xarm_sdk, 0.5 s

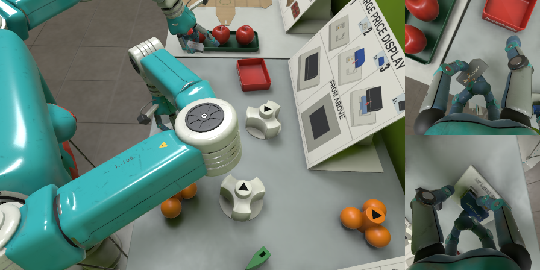R 392 -35 45, 13 -28 -95, 22 94 -25, 16, tips 0 -46 123, 18 0 125, 0 -17 79, -18 0 124. L 550 182 113, 37 -8 -92, 62 -72 31, 43, tips 0 74 123, 18 0 124, 0 17 79, -18 0 124. Camera 236 -492 667, 26 53 -81, 89 -46 -1
right.set_servo_cartesian([392.4, -35.2, 44.7, -165.2, 10.6, 169.8])
right.set_gripper_position(109)
right.move_thumb(0.0, -46.4, 122.9)
right.move_index(18.0, 0.0, 124.5)
right.move_middle(0.0, -16.8, 79.2)
right.move_ring(-18.0, 0.0, 123.9)
left.set_servo_cartesian([549.9, 182.2, 113.0, 161.3, -12.8, 44.7])
left.set_gripper_position(291)
left.move_thumb(0.0, 73.9, 122.8)
left.move_index(18.0, 0.0, 124.2)
left.move_middle(0.0, 17.4, 79.5)
left.move_ring(-17.9, 0.0, 124.2)

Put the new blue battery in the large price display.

right.set_servo_cartesian([391.9, -37.9, 37.5, -165.5, 11.0, 169.5])
right.set_gripper_position(106)
right.move_thumb(0.0, -46.7, 123.6)
right.move_index(-0.1, 0.0, 116.0)
right.move_middle(0.0, -16.9, 79.0)
right.move_ring(-0.3, 0.0, 115.2)
left.set_servo_cartesian([550.0, 182.1, 113.2, 161.3, -12.8, 44.6])
left.move_thumb(0.0, 73.4, 122.8)
left.move_index(-0.7, 0.0, 114.5)
left.move_middle(0.0, 17.5, 79.2)
left.move_ring(0.8, 0.0, 114.5)
